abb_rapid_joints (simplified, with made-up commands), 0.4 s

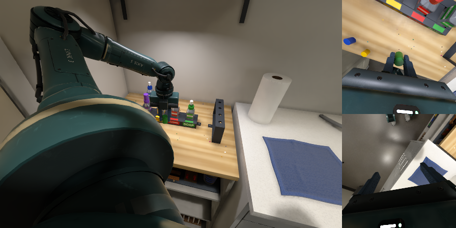R joints 123 33 -95 101 -60 97 -111, 401 -111 1240, 0 0 -100, 0 100 0, 110. L joints 15 112 -41 108 -76 61 60, 302 524 1006, 0 1 -100, 83 -56 -1, 24. Torso joints 478. Base. Head 60 38. Camera 72 75 1419, 40 68 -61, 87 -50 0
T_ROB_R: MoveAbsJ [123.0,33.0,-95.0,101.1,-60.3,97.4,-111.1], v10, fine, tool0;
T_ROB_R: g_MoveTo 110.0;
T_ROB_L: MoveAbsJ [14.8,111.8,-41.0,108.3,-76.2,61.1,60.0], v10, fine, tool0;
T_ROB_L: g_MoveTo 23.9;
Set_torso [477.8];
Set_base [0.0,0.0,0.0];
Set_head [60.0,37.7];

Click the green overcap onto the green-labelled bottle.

T_ROB_L: MoveAbsJ [8.2,92.2,-12.3,95.3,-88.9,85.9,60.1], v300, fine, tool0;
T_ROB_L: g_MoveTo 19.3;
Set_base [0.1,0.2,0.0];
